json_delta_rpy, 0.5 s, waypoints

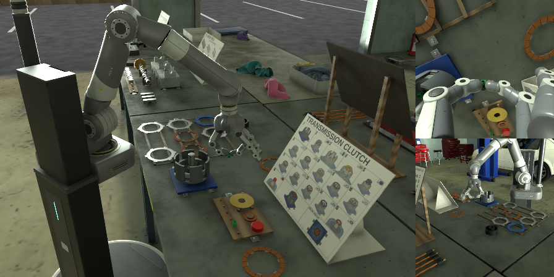R 356 -400 935, 3 -4 -100, 50 -86 5, 5, tips 0 -17 158, 30 110 168, 0 11 160, -30 111 168. Base. Camera -611 -1086 1601, 69 57 -45, 64 -77 0

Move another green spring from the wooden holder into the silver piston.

{"arm": {"position": {"x": 17.5, "y": 17.3, "z": 1.2}, "rotation": {"roll": 12.7, "pitch": -26.4, "yaw": 21.1}, "grip": 0.00, "thumb": {"thumb_x": 0.0, "thumb_y": 3.4, "thumb_z": -1.9}, "index": {"index_x": 0.0, "index_y": -7.3, "index_z": 4.3}, "middle": {"middle_x": 0.0, "middle_y": -4.9, "middle_z": -1.9}, "ring": {"ring_x": 0.0, "ring_y": -7.8, "ring_z": 4.3}}, "base": {"forward": 0.6, "left": 0.0, "turn_left": 0.0}}
